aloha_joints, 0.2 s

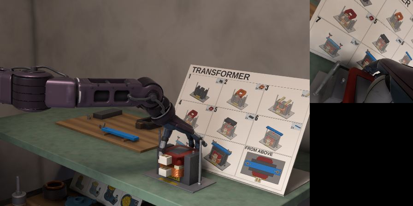R joints 87 68 -90 59 98 -48 -6, 571 -489 71, 3 6 -100, 100 -6 2, 81, tips 7 -12 102, 19 85 103, 3 90 105, -12 86 103, -24 99 76. Torso joints 582. Base. Camera -58 -1426 454, 50 84 -22, 86 -51 1
[1.511, 1.179, -1.577, 1.035, 1.707, -0.844, -0.113, 1.00, 0.007, -0.012, 0.102, 0.019, 0.085, 0.103, 0.003, 0.090, 0.105, -0.012, 0.086, 0.103, -0.024, 0.099, 0.076, 0.582, 0.000, 0.000, 0.000]

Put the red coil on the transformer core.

[1.508, 1.180, -1.577, 1.037, 1.704, -0.843, -0.112, 1.00, 0.007, -0.013, 0.101, 0.019, 0.086, 0.103, 0.003, 0.091, 0.104, -0.012, 0.086, 0.103, -0.024, 0.100, 0.075, 0.582, 0.000, 0.000, 0.000]
